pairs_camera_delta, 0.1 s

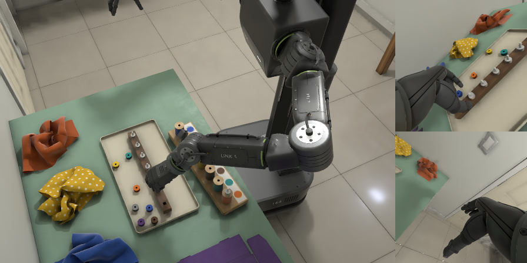R -249 -429 1361, 0 61 79, -96 23 -17, 81, tips 13 -10 103, 18 89 104, 3 90 105, -11 90 102, -24 88 86. L -111 150 1133, -2 53 84, 96 -23 17, 22, tips 12 -15 104, 13 -63 105, 5 -37 62, -8 -34 55, -18 -33 50. Base. Camera 1065, 0 -61 -79

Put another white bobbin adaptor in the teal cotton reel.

R: position x=+0 y=+0 z=+0 rotation rx=-0.1 ry=-0.1 rz=+0.0 | L: position x=-8 y=+7 z=+10 rotation rx=-5.4 ry=+0.7 rz=-1.1 grip=+1 thumb thumb_x=+0 thumb_y=+0 thumb_z=+0 index index_x=+0 index_y=+0 index_z=+0 middle middle_x=+0 middle_y=+0 middle_z=+0 ring ring_x=+0 ring_y=+0 ring_z=+0 little little_x=+0 little_y=+0 little_z=+0 | base forward=+0 left=+0 turn_left=+0.0
